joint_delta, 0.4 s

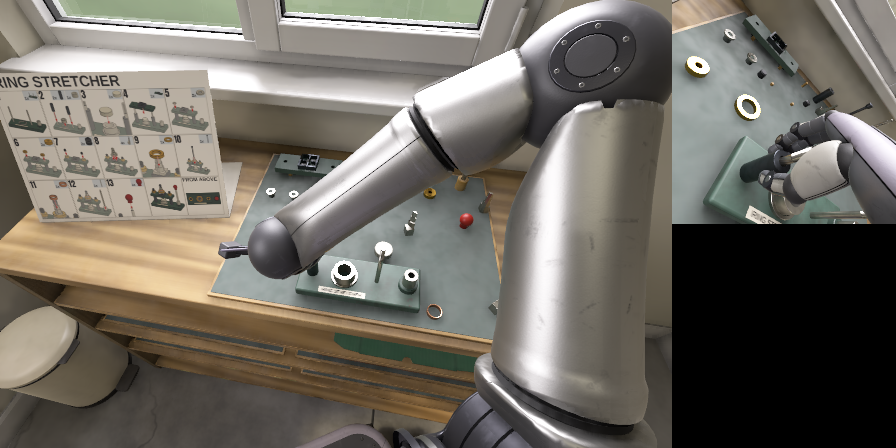R joints 140 23 42 131 82 71 -43, 418 -90 883, 2 0 -100, 76 -65 2, 15, tips 13 24 104, 20 52 105, 5 51 105, -9 36 47. Torso joints 682. Base. Head -20 51. Camera 122 -27 1348, 59 -21 -78, -34 -94 0

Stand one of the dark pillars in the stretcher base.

R498497501498504502506502t500498500i500502500m500501500r500500500 B500500500
